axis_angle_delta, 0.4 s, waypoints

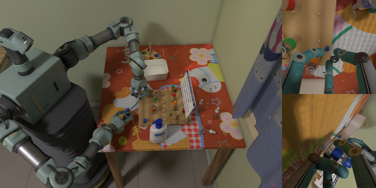R 387 215 24, 3 91 -41, -2 41 91, 29, tips 0 28 102, 21 8 152, -16 4 150. L 386 358 63, -1 0 -100, -43 -90 1, 24, tips 0 20 147, 17 -10 147, -17 -10 147. Base. Camera 837 -369 1102, -33 54 -77, 87 48 -3

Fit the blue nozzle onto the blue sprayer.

right position: 0.0 -0.1 -0.1; rotation: -0.66 0.75 -0.03 0.8; gripper: 1.4; thumb: 0.0 0.0 -0.1; index: -2.0 -0.7 -0.9; middle: 1.6 -0.3 -0.6
left position: 0.1 0.7 -1.0; rotation: 0.18 -0.04 0.98 1.8; gripper: 2.4; thumb: 0.0 0.0 0.0; index: 0.0 0.0 0.0; middle: 0.0 0.1 0.0
base: 0.0 0.0 0.1
